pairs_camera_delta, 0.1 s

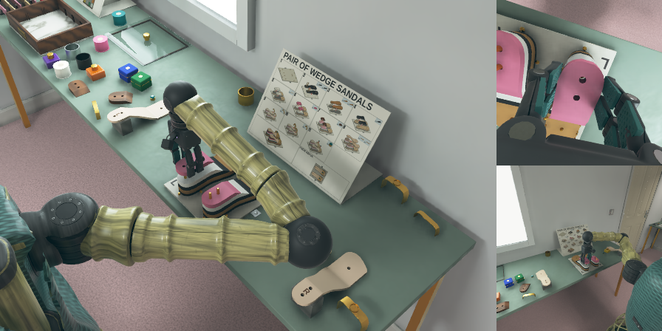R -171 -8 1474, 0 71 71, -64 -54 54, 57. Base. Camera 1138, 0 -71 -70

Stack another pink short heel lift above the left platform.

position x=+0 y=+8 z=+8 rotation rx=+0.1 ry=+0.0 rz=+0.0 grip=-11 | base forward=+0 left=+0 turn_left=+0.0
